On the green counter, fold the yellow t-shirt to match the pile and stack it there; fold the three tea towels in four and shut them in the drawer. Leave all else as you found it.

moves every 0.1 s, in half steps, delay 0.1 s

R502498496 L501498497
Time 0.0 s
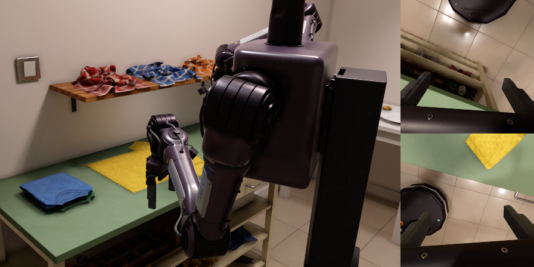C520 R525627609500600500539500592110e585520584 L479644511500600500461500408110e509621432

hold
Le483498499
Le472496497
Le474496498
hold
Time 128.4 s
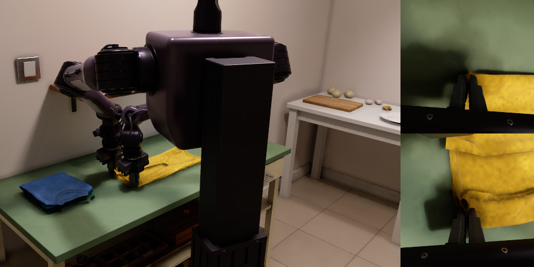C520 R445679600500597524569483570004e513582593 L419679625494596529570483570005e411567546

R506480498500498507500 L504480499503498505500
R506472498501498509500 L506472498502498503500
R506468498501498509500 L506468498504498502500
R507468500500498507500 L504468499504498502500
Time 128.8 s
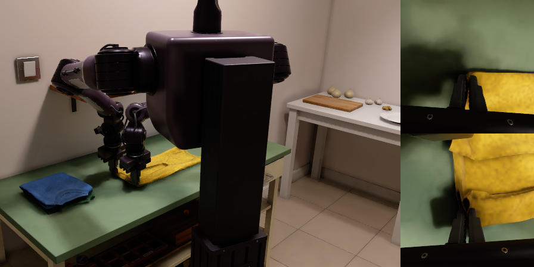C520 R446675600495597524569486571004e518581597 L420675626492595531569483570005e408565545

R509468503502498506500e520484520 L508470502502498503500
R514468507502500506500e524482522 L514468507
R521464510499500506500 L521464510501500502500
R526462514497498507500 L523460513502500503500
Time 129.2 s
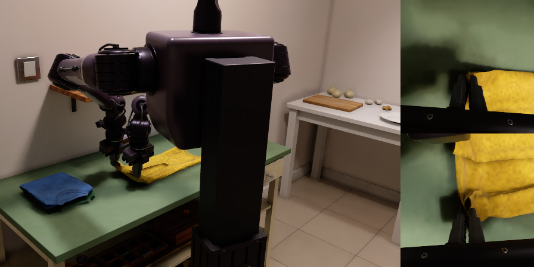C520 R448668601490596525569489572004e524578602 L421669627490594533569483570005e407561545

R525460517500498507500 L524460515
R527464516500500507500 L525462517501498502500e518484517
R524466515499500506500 L525464517502498503500e522482519
R522470515499498506500 L523470513502500503500
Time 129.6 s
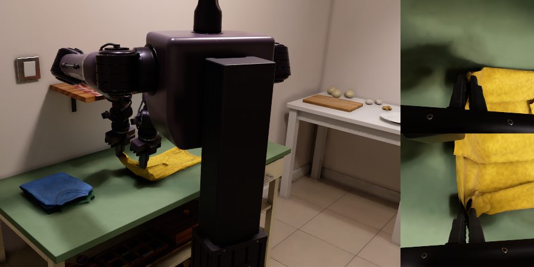C520 R453660605485596524569493572004e533575607 L426660630489593534569483570005e409557547

R517478511500498507500 L515478509
R512486507 L511486505501500502500
R506492501499500503500 L504492502
hold
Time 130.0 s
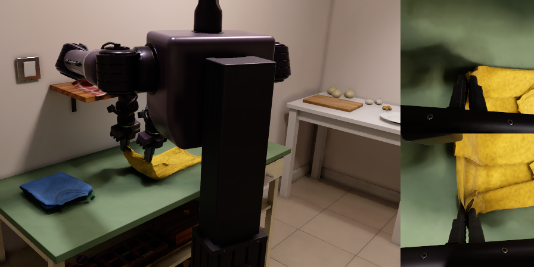C520 R457655608480595524568496573004e540572610 L430655633487593535569483570005e411554549

hold
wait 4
R501500497
hold
hold
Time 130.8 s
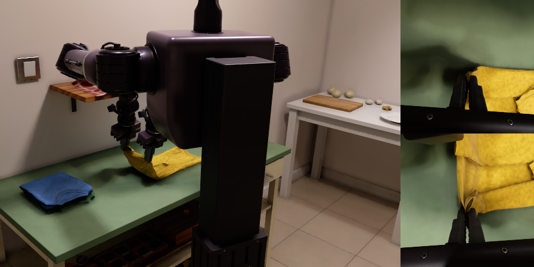C520 R457655608480595523568496573004e541573610 L430655633487593535569483570005e411554549

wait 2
B502494500
B506483500
B511471500
B515460500
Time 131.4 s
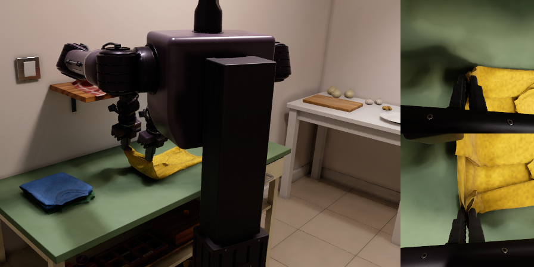C520 R458655609480595524568496573004e543573612 L431655635487592536569483570005e413554552

B518452500
B520446500
B521443500
B521443501
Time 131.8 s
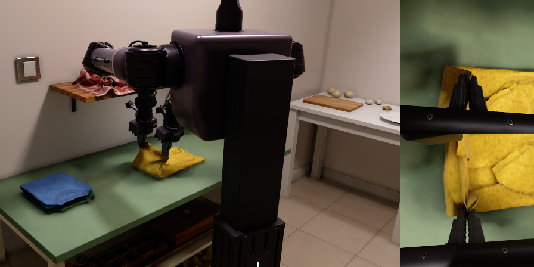C520 R474656626480595523568497573004e558573628 L447655652487593535569483570005e428554568

B520447501
B518453500
B515461500
L498498494502500499500 B511472500
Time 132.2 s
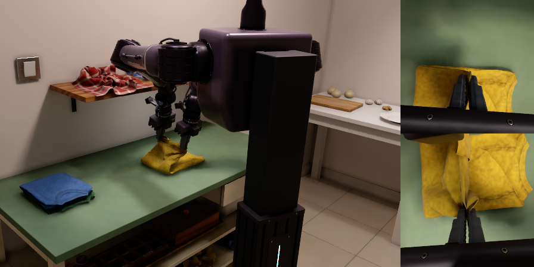C520 R491655645480595523568497573004e574573647 L464655671486593535569484570005e445554586

B506484500
hold
hold
hold
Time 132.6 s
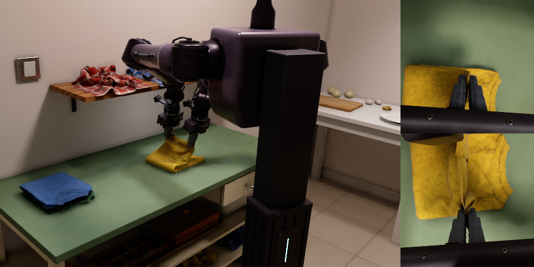C520 R497655652480595523568497573004e580573653 L470655677487593535569483570005e450554592

hold
hold
hold
hold
